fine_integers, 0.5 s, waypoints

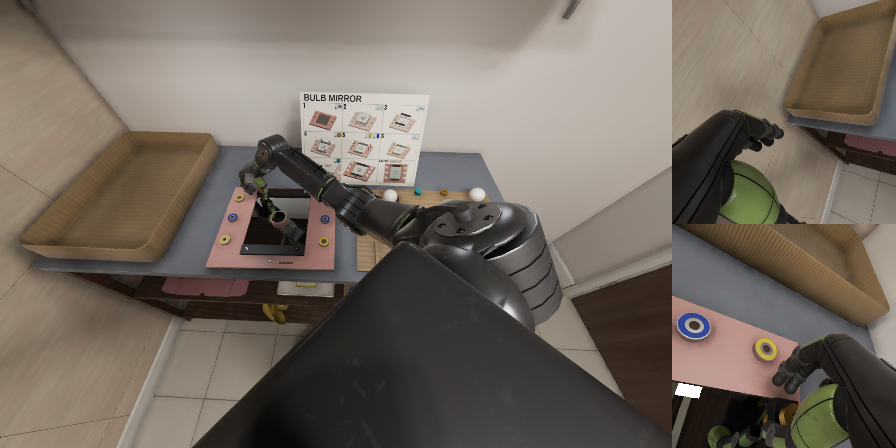R 647 -226 44, 0 0 -100, 91 41 0, 35, tips 14 21 125, 24 71 125, 6 71 125, -10 40 66, -21 38 60. L 441 273 450, 0 0 -100, -100 0 0, 96, tips 15 12 123, 21 -106 124, 4 -106 125, -13 -107 122, -28 -104 102. Base. Head -44 55. Camera 76 -49 618, 41 -40 -82, -69 -72 0
64674,-22580,4446,16986,26366,7,3464,1420,2118,12463,2391,7087,12549,638,7078,12516,-975,4003,6562,-2143,3840,5974,44139,27345,44998,22198,-22190,-15,9600,1508,1201,12308,2109,-10565,12424,400,-10619,12530,-1253,-10691,12154,-2812,-10436,10222,0,0,0,-7680,9613

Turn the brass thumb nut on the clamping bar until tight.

66059,-26479,4385,17032,26359,5,3205,1593,2365,12463,2396,7093,12547,679,7048,12484,-975,4007,6658,-2142,3942,5973,44195,27389,44982,22208,-22194,-12,9600,1508,1201,12308,2109,-10565,12424,400,-10619,12530,-1253,-10691,12154,-2812,-10436,10222,0,22,7,-7653,9605
